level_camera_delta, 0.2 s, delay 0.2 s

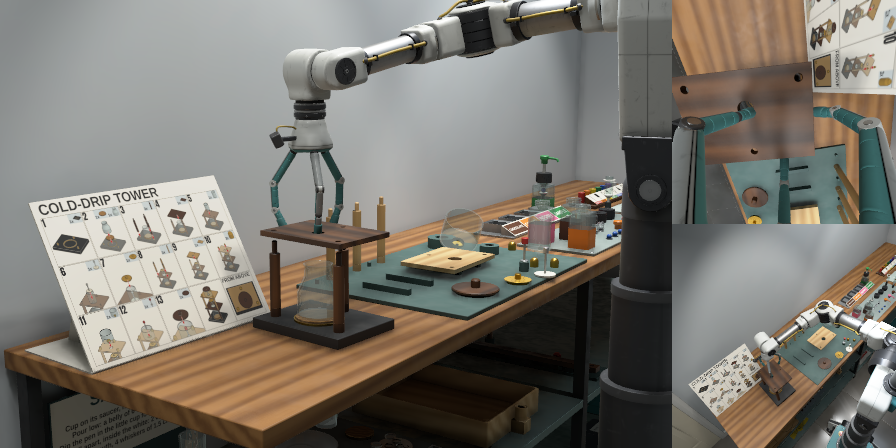R -47 334 1728, 1 100 0, -23 0 97, 93, tips 0 -53 199, 46 26 199, -45 27 199. Base. Camera 518, 0 19 98, 100 0 0

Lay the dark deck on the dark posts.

R501511499499500500485t500526497i469478494m531478494 B500500500
